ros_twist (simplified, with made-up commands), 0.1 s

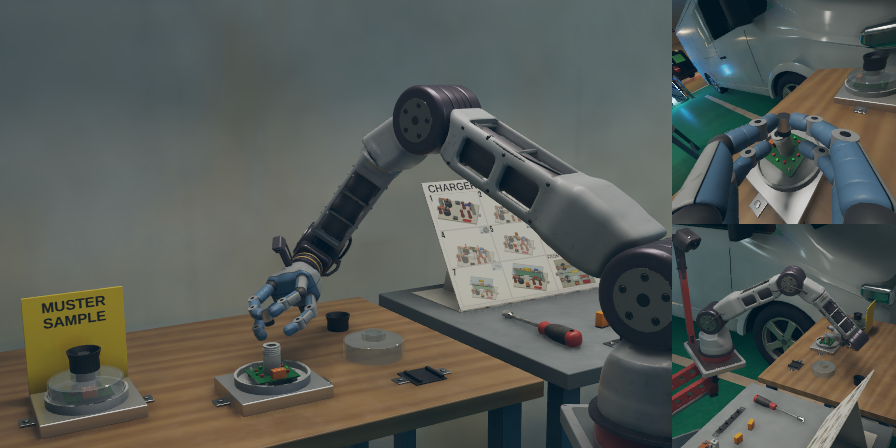R 826 -220 106, 21 93 -29, 92 -29 -25, 9, tips 18 -12 146, 18 13 145, -18 25 147, -18 -23 147. Base. Camera 619 946 455, 9 -98 -16, -100 -8 -2

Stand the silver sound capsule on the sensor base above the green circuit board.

twist: {linear: {x: -0.011, y: 0.073, z: -0.016}, angular: {x: 0.18, y: -0.71, z: 0.10}}
gripper: {position: 0.000}
thumb: {thumb_x: 0.000, thumb_y: 0.000, thumb_z: 0.000}
index: {index_x: 0.000, index_y: 0.000, index_z: 0.000}
middle: {middle_x: 0.000, middle_y: 0.000, middle_z: 0.000}
ring: {ring_x: 0.000, ring_y: 0.000, ring_z: 0.000}
cmd_vel: {linear: {x: 0.000, y: 0.000}, angular: {z: 0.00}}
